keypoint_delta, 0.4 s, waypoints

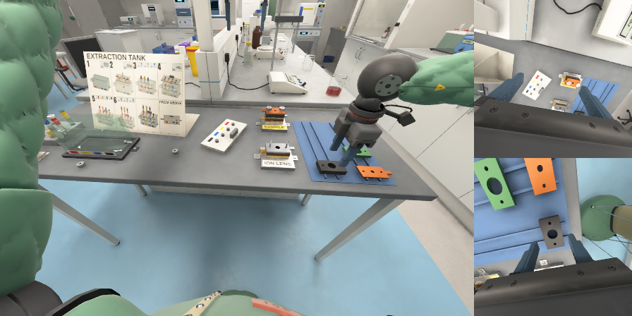R 299 317 343, 0 100 0, -7 0 -100, 58. L 30 54 746, 0 100 0, 100 0 -7, 110. Base. Camera 390, 0 69 72, 100 0 0

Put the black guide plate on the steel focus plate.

R500551501501500501501500501 L500500501500501499500501499 B500500500
